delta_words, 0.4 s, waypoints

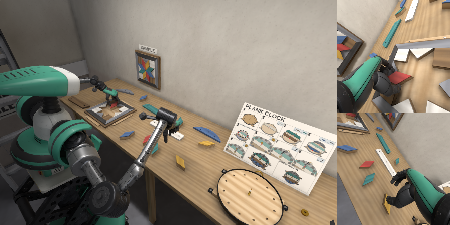R 3 584 638, -1 100 -1, 18 1 98, 40, tips 15 19 124, 24 74 126, 6 74 125, -10 41 66, -21 39 60. L -405 725 1150, 1 100 0, -100 1 -9, 29, tips 14 -17 124, 15 -77 125, 6 -45 62, -10 -43 56, -22 -42 51. Base. Camera 764, 1 57 82, 100 -2 0

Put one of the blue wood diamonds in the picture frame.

R right 0 close 1t500500500i500499500m500500500l500500500 L right 7 up 18 near 15 cw 1 open 1t500500500i500500500m500501506r501504503l501503503 B500500500
